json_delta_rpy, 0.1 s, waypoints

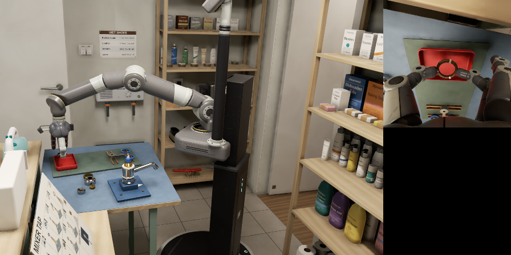R 692 352 70, 0 0 -100, 75 -67 0, 42, tips 0 -34 159, 30 105 171, 0 31 161, -30 106 170. Base. Camera -563 1661 834, 37 -87 -33, -91 -40 5

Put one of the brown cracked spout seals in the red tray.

{"arm": {"position": {"x": -1.0, "y": 4.9, "z": -33.0}, "rotation": {"roll": 0.3, "pitch": 0.0, "yaw": -0.2}, "grip": 0.18, "thumb": {"thumb_x": 0.0, "thumb_y": 3.3, "thumb_z": -1.2}, "index": {"index_x": 0.0, "index_y": 0.1, "index_z": 0.1}, "middle": {"middle_x": 0.0, "middle_y": -5.1, "middle_z": -1.9}, "ring": {"ring_x": 0.0, "ring_y": 0.1, "ring_z": -0.1}}, "base": {"forward": -0.2, "left": 0.0, "turn_left": 0.0}}
